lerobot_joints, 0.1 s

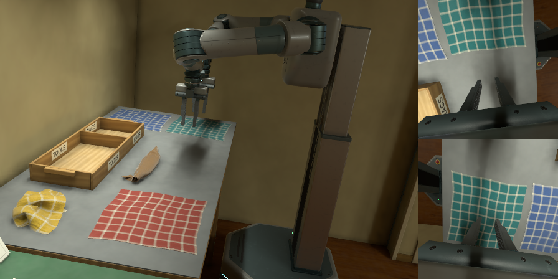R joints 88 35 -116 118 75 -67 -2, 493 -155 92, 0 0 -100, 100 -3 0, 39. L joints 83 25 -108 112 75 -73 -2, 501 75 92, 0 0 -100, -100 3 0, 39. Torso joints 803. Base. Camera 253 1677 604, 9 -94 -34, -99 -13 10
{"right_j1.pos": 87.9, "right_j2.pos": 34.9, "right_j3.pos": -115.5, "right_j4.pos": 117.9, "right_j5.pos": 75.0, "right_j6.pos": -67.3, "right_j7.pos": -1.7, "right_grip.pos": 31, "left_j1.pos": 83.0, "left_j2.pos": 25.2, "left_j3.pos": -108.3, "left_j4.pos": 112.3, "left_j5.pos": 75.5, "left_j6.pos": -73.1, "left_j7.pos": -1.7, "left_grip.pos": 30, "t1.pos": 802.5, "forward.pos": 0.0, "left.pos": 0.0, "turn_left.pos": 0.0}

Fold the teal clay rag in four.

{"right_j1.pos": 86.8, "right_j2.pos": 42.8, "right_j3.pos": -118.6, "right_j4.pos": 119.6, "right_j5.pos": 71.2, "right_j6.pos": -64.8, "right_j7.pos": -5.5, "right_grip.pos": 30, "left_j1.pos": 80.6, "left_j2.pos": 16.8, "left_j3.pos": -108.5, "left_j4.pos": 107.2, "left_j5.pos": 74.2, "left_j6.pos": -72.8, "left_j7.pos": 1.5, "left_grip.pos": 30, "t1.pos": 802.2, "forward.pos": -0.1, "left.pos": -0.1, "turn_left.pos": 0.0}
